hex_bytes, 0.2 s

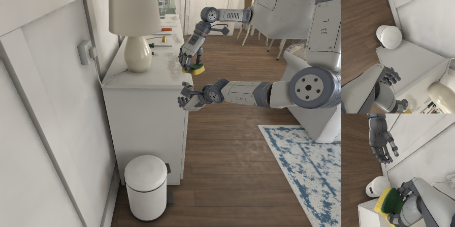R 104 397 882, 4 98 21, -72 17 -67, 41, tips 16 13 125, 21 70 126, 4 68 126, -13 64 123, -27 64 109. L 56 429 715, -35 3 94, 17 -98 10, 50, tips 15 -15 125, 21 -79 125, 4 -79 125, -12 -80 122, -27 -82 109. Camera 1360, 1 60 80, 100 -2 0

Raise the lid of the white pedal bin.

9C28A37947A7835827BA080080080080080080080080080080080080080080080080D7FD7E78008008007B0800800800800800800800800800800800800800800800
